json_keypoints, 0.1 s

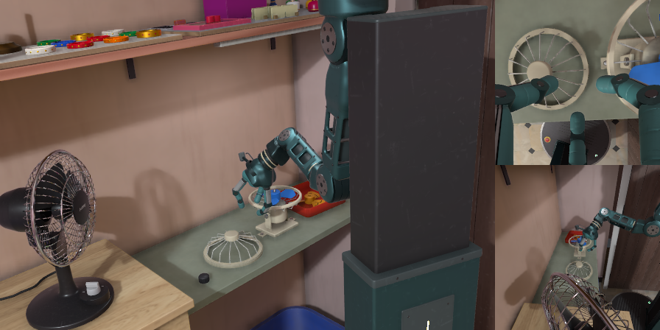R 496 102 922, 30 15 -94, -19 -96 -21, 49, tips 0 -33 152, 29 16 152, -28 16 152. Base. Camera -799 524 1549, 89 -29 -34, -33 -94 -9
{"arm": {"points": [459.8, 83.6, 1035.1, 502.3, 134.8, 929.4, 489.2, 68.3, 914.6], "thumb": [0.0, -33.3, 152.1], "index": [28.5, 16.5, 152.0], "middle": [-28.4, 16.4, 151.8]}, "base": [0.0, 0.0, 0.000]}

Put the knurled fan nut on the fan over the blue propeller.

{"arm": {"points": [427.3, 114.6, 1018.1, 472.9, 172.6, 917.2, 457.6, 107.5, 897.1], "thumb": [0.0, -33.4, 152.1], "index": [28.9, 16.8, 152.0], "middle": [-28.7, 16.1, 151.8]}, "base": [0.1, 0.0, 0.000]}
